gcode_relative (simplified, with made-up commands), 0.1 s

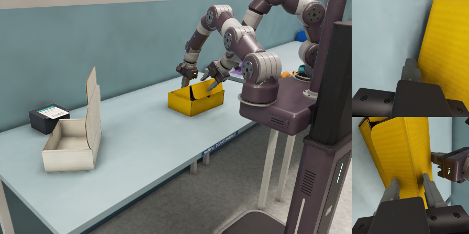R 447 15 135, 64 2 -76, 76 1 64, 48. L 597 20 74, 23 0 -97, -97 -2 -23, 0. Base. Camera -487 1075 601, 67 -62 -42, -67 -74 3

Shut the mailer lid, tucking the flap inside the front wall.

T1 G91 G1 X2.7 Y0.2 Z-1.3 A0.0 B0.0 C0.0 S47.7
